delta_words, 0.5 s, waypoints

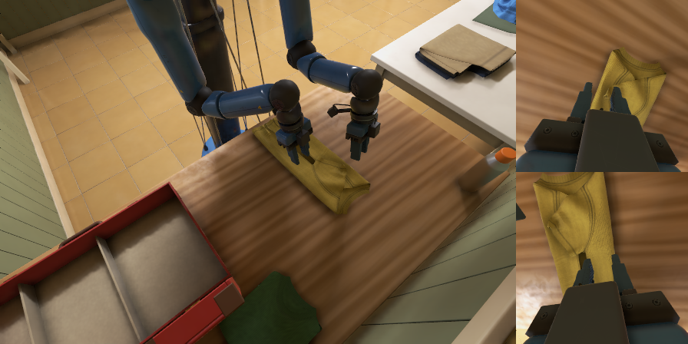R 98 674 461, 24 96 -16, -76 8 -65, 34. L 284 684 475, 13 95 -27, -66 -12 -74, 34. Base. Camera 1574, -4 86 52, 100 5 0

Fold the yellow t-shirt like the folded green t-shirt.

R right 82 down 34 near 112 tipright 5 L right 28 down 29 near 48 tipnear 4 cw 6 tipright 1 B500500500
